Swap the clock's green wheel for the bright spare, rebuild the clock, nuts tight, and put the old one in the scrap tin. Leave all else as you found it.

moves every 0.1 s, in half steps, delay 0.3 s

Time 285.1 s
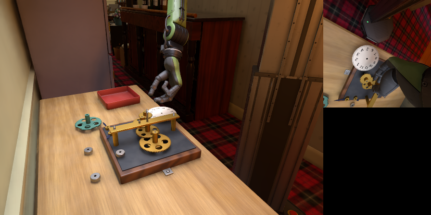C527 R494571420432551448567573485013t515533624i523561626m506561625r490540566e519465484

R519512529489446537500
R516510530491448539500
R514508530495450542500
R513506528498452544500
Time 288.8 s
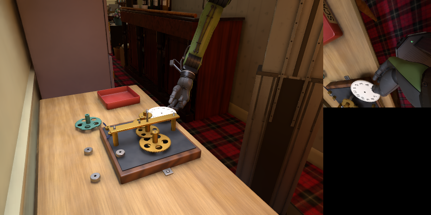C527 R508592445453517413508599515013t515533624i523561626m506561625r490540566e557491490

hold
hold
hold
Rt500505500i500494500m500495500
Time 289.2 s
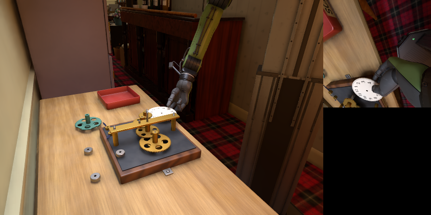C527 R506592441452517414508599515013t515533624i523561626m506561625r490540566e556493489

hold
Ri500494500m500495500
Rt500504500i500493499m500495500
Rt500504500i500498499m500495500
Rt500504500m500495500
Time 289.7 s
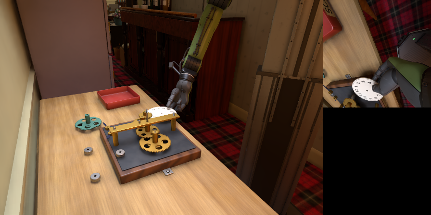C527 R506592441452517414508599515006t515536624i523557626m506558625r490540566e556493489

R500494502498498502500t501510496i499494498m499496497
R499490504496496501500t504528486i496484494m498487492r500500497
R499486508496494503500t507543472i494475488m498479485
R499484508494492503500t508545468i493474485m499477484r500500497
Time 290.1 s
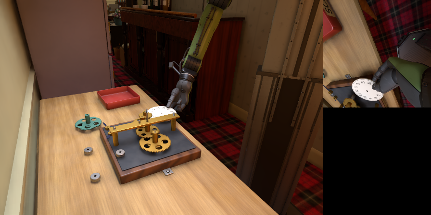C527 R506592441452517414508599515000t515538625i524554625m507554626r490540566e556493489

R499482510491492505500i494473485r500500497
R499482508491492505500
R499476508494490503500r500500497
R495468505494488503500m498477485r500501497
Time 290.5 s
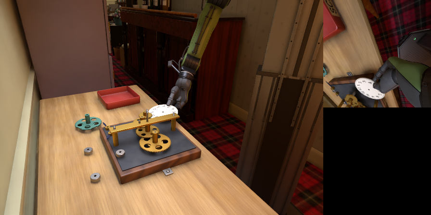C527 R506590442455513412506599512000t515541623i523553626m505552624r490540563e555491490

R490454501496484501500
R483444490498482502500r500501497
R476440467500482500500
R471442444500482500500
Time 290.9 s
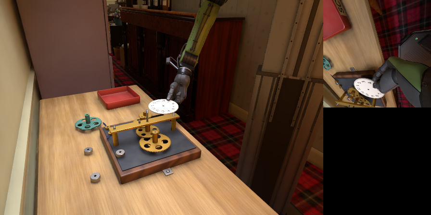C527 R506584443461508408503600507000t515541623i524552626m506553624r490540560e553488492

R465442427498484500500t507544469r500501499
R464446417498488500500
R467462409500500500500
R476478406500510502500
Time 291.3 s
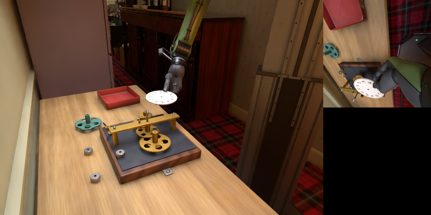C527 R502573437473507404502600507000t515541623i524552626m506553625r490541557e544479497

R484494417498518502500
R492504433498522500500
R496508451500520500500
R498506466500514500500
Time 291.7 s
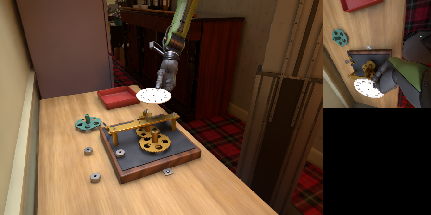C527 R495565419475507404502600507000t515541623i524552626m506553625r490542556e535476495

R498504482
hold
hold
hold
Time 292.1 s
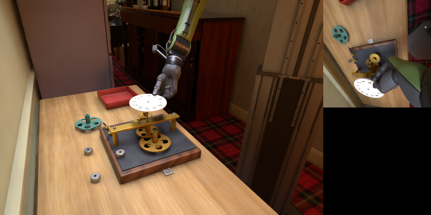C527 R494566408462507408503600506000t515541623i524552626m506553625r490542556e539483491

hold
R502502500500502498500
R502504498498504498500
R502504498499506496500
R502506498499506496500
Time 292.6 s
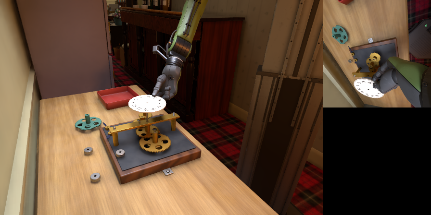C527 R494566408461507408503600506000t515541623i524552626m506553625r490542556e540484491

R502508498500506498500
R502508496500504500500
R504508497500504500500
R504510499i492473484r500501499
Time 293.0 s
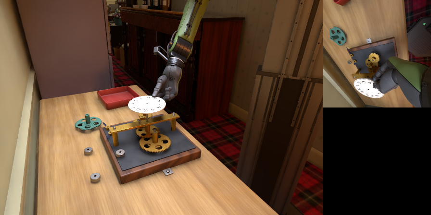C527 R494567408458507409505600506000t515541623i524552626m506553625r490542556e541485491

hold
R500502500
hold
hold
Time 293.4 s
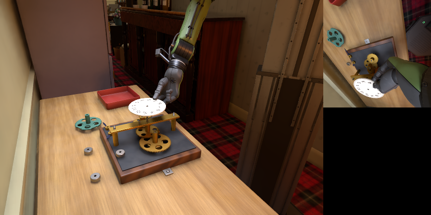C527 R494569407456508411506600506000t515541623i524552626m506553625r490543556e543487490

R502504498498502500500
R502510498498504500500
R504512499500504500500
R504512499
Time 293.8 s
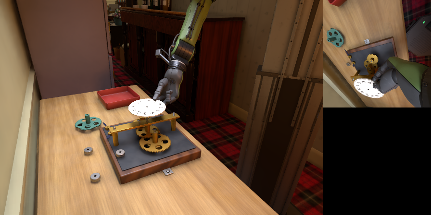C527 R494569407456508411506600506000t515541623i524552626m506553625r490543555e543487490

R502508498500502500500
hold
hold
hold
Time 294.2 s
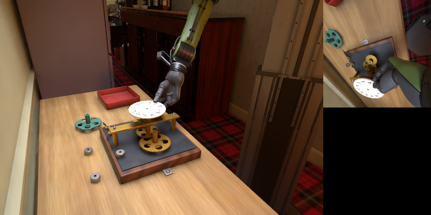C527 R495571407454507412506600505000t515541623i524552625m506553625r490543555e545489488

R500504500
R500516500e500516500
R500530500e498532502
R500538500e498538502
R500530500e500530500
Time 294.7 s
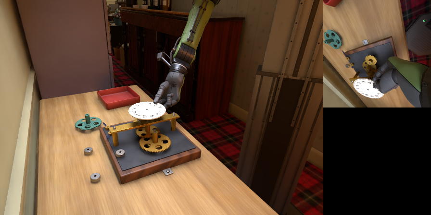C527 R495572407453507412506600505000t515541623i524552625m506553625r490543555e546490488

hold
hold
hold
hold
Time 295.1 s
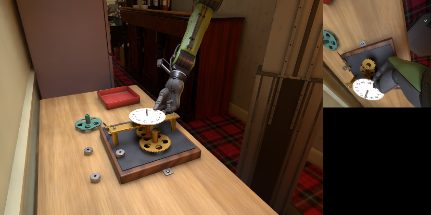C527 R495578407453507412506600505000t515542623i524552625m506553625r490543555e545497488

Rt506543472m498478486
Rt502522490i496487494m499489494
Rt500499500i500501500m500499500
Rt500498500i500502500m500501500
Rt500498500i501503500m500503500
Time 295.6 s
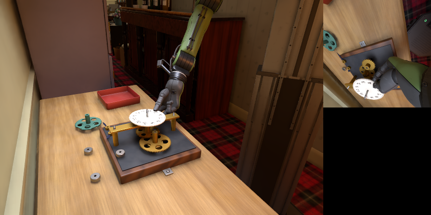C527 R495578407453508412506600505000t515542623i524552626m506553625r490543555e545497488

Rt500498500i500503500m500504500
Rt500494500i500507499m500506499r500499503
Ri500506500m500505500r500497506
Rr500498507
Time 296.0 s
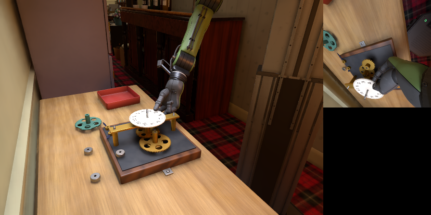C527 R495579407453507412506600505001t515538624i524555626m506555626r490543555e545497488

Rr500498506
Rt500500501r500499505
hold
Rr500500502
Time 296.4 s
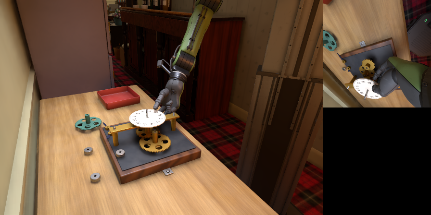C527 R495579407453507412506600505013t515533624i524561625m506560625r490541561e545497488

hold
Rm501502501
hold
hold
Rm500501500
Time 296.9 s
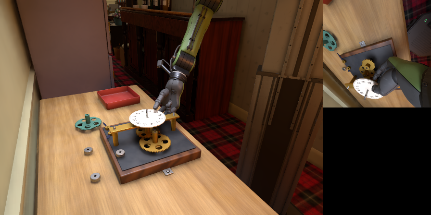C527 R495579407453507412506600505013t515533625i524561626m506561625r490540566e545497488

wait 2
R507500511500496500500
R511500524500494500500
R513492528500490500500m499499500
R509478523500486500500
R506462517500480500500m500499500
R501454510500476500500
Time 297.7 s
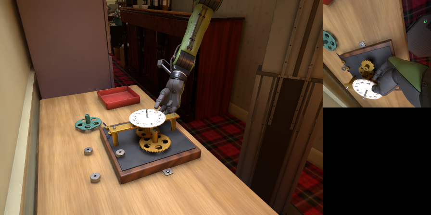C527 R496579409455507411506600505014t515533625i524561626m507562626r490540566e545495489

R499454508500476500500
R497460506500476500500
R499472504500480500500
R500482502500486500500
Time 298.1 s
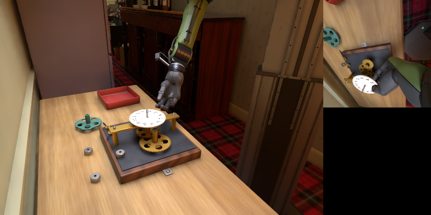C527 R498572413467507406505600506013t515533625i524561626m506561626r490540566e539486494

R500490500
hold
hold
hold
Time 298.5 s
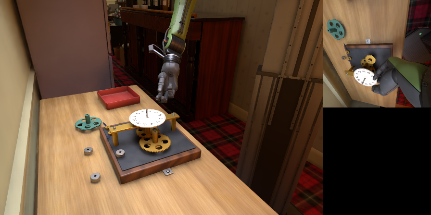C527 R498566414480508402504600507013t515533625i524561626m507561626r490540566e530478495

Rt500498500i500502500m500500499
Rt500489502i500513503m499493494
Rt500474502i498529502m499482476
Rt500462499i495537499m499483461
Rt500465497i495531496m501490461
Ri493518496m501500473
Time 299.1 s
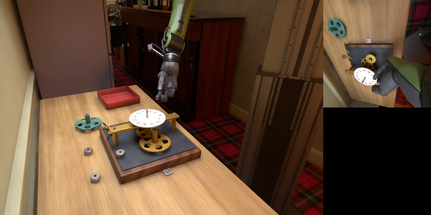C527 R498565414481508402505600507017t515530625i524565626m506560624r490540566e529477495

Rm501501487
hold
Rm500500498
hold
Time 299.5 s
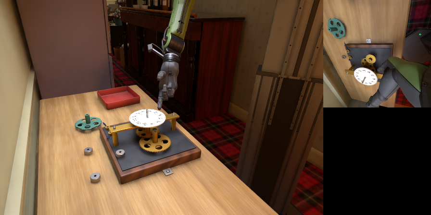C527 R498565414481508402505600507067t515491624i518604625m506543580r490540566e529477495

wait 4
R499496494499504494500t500506502i500498501
R498494488496512487500t500515501i500489501
R493490477495520477500t500516500i500488501
R492484469496528469500i500488496
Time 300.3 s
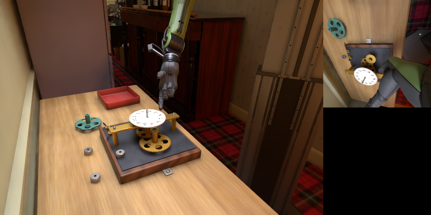C527 R498565414481508402505600507071t515488623i515604624m506544574r490540566e529477495

R489478460497534463500t500507494i500490490
R488476454495542459500t501510487i501488482
R486474450495550457500t501510484i501489486
R488474450493556459500t501509487i501490491
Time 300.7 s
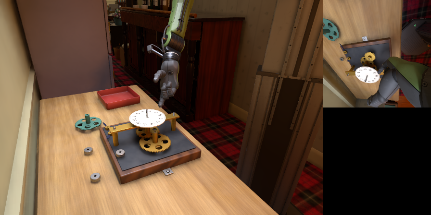C527 R496563410470509405520598503048t515504624i515591625m506544574r490540566e528477494

R488476452491558461500t501511493i501490498
R489478456487558462500t500504498i500498499
R489478458482558463500t501513496i502489496m500500498r500500498
R489480458480558465500t500501500i500498500m500500501r500500501
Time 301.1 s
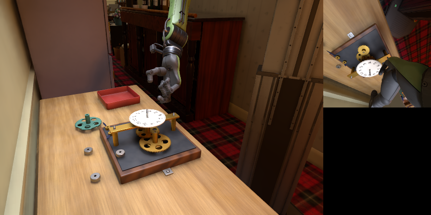C527 R492558401443518420546588488029t516516609i516576608m506544574r490540566e523476491

R491480459478558467500t500501500m500500501r500500501
R489480460478558467500t500498501i499502502m500500501r500500501
R489480462476556467500t501509498i502490497m500500498r500500498
R487482462474556466500t500501500i500500501m500500499r500500499
